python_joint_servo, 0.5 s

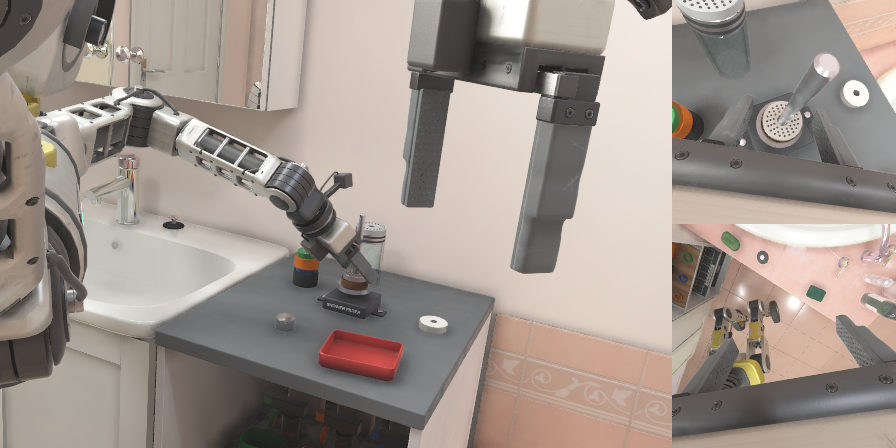R joints 5 134 23 96 -41 107 -159, 310 -347 364, 0 0 -100, 0 -100 0, 110. L joints 102 62 -114 107 48 -56 -106, 565 331 72, 69 14 -71, 20 -98 0, 66. Torso joints 371. Base. Camera 96 -659 453, 38 89 -27, 93 -36 11
right.servo_j([0.080, 2.331, 0.404, 1.674, -0.722, 1.859, -2.774])
right.gripper.move(0.110)
left.servo_j([1.784, 1.085, -1.984, 1.860, 0.830, -0.970, -1.850])
left.gripper.move(0.066)
torso.move(0.371)
base.move(0.000, 0.000, 0.000)

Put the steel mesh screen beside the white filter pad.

left.gripper.move(0.040)
